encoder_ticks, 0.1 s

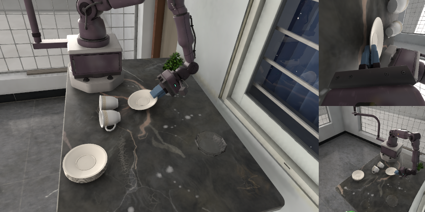R joints -59 65 -2 95 150 -71 76, 236 199 793, 8 -81 -57, 5 -57 82, 3. Camera 911 -66 1302, -73 31 -61, 33 94 9
1376,2783,2024,3130,3753,1241,2907,3

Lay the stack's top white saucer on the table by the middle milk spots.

1398,2799,2050,3120,3730,1238,2929,14
